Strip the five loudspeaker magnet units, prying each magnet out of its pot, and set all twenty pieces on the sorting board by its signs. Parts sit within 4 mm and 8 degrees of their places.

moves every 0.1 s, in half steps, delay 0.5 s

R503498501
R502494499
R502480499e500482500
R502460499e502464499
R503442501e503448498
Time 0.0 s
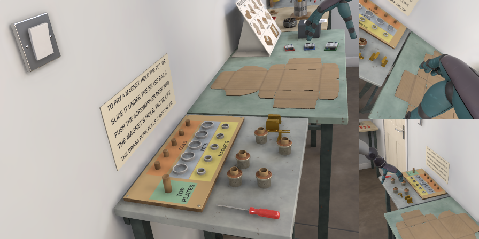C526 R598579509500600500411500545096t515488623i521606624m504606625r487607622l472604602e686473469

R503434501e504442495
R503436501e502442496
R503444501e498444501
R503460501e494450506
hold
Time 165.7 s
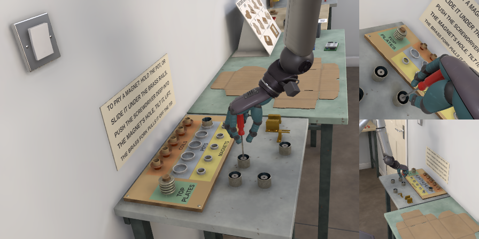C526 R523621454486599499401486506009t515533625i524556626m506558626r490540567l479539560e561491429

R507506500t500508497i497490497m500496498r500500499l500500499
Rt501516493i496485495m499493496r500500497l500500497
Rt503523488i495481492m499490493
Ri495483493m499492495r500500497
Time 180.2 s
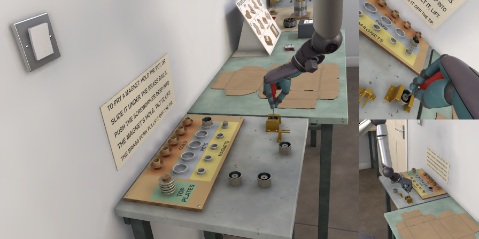C526 R554623500488599508407486535000t515544623i524550625m503545622r490542556l478541551e575495456

R503522498499502498500
R502512496501502502500
R508510493506502510500
R517510490511500524500
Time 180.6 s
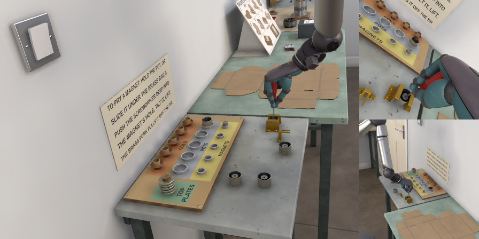C526 R554622501486599504408486535000t515545623i524550625m503545623r490542556l478541551e577496458

R525510488514500533500
R531512485516500539500
R532512484517500541500r499501500l500501500e526566566
R531512482517500541500e528572565
R524506486512500532500
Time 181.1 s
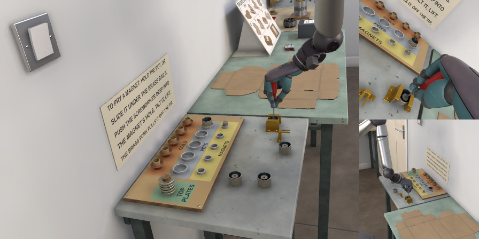C526 R554622500484598506408483536000t515544623i524550625m503545623r490542556l478541551e578496459

R516500488507500521500
R506494494m502493496
R500488496501500502500t502512496i497492497m502496498
R491480500498500492500t502514494i497491496m502495497
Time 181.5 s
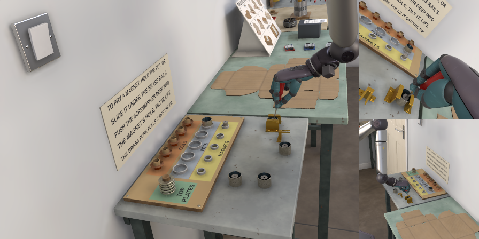C526 R558623499467594513413465534000t515545623i524549625m503545623r490542556l478541551e581502466

R486474503494500485500t503517492i497489495m502494496
R478468506492500477500t503520491i497488495m501492495
R475468509488500470500m500491494
R469472511487500466500t501516492i496491496
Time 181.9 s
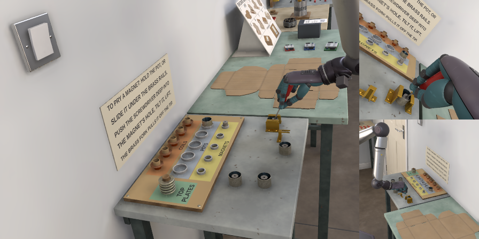C526 R560623497454587517419451532000t515545623i524549625m503546623r490543556l478542551e584508472

R467472514487500466500t502518491i495490495
R469472511488500468500
R474472510489500472500
R481472506493500479500i496489496
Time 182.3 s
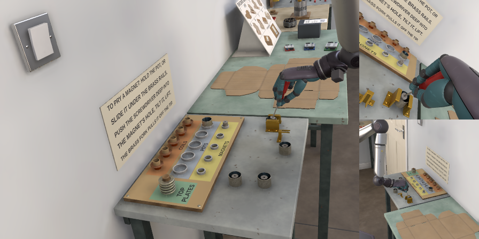C526 R558620498462591514415460533000t516545623i525549625m505547624r490543556l478542551e581499465

R490472503
R498482501
hold
hold
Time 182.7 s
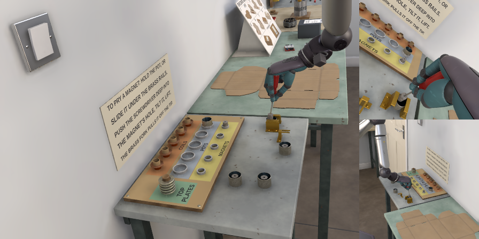C526 R553616500480598507409479535000t516545623i524550625m506548624r489543556l478542551e579491455

hold
R517500474
R531502445
R550504414
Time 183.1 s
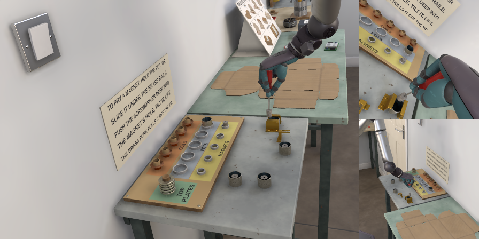C526 R551612500487599505408486536000t517545623i525551626m506547623r489543556l478542551e579487452

R561506396
R564512390498500501500
R561522396
R542540425497500499500e474532515
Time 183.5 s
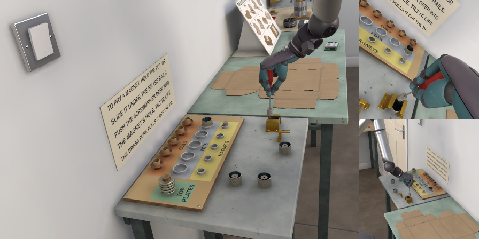C526 R553612498487599505408486535000t517545623i525551626m506547623r489543556l478542551e579486451

R520556459
R499548487
R487532501
R481512506t502511495i497491496m499493496
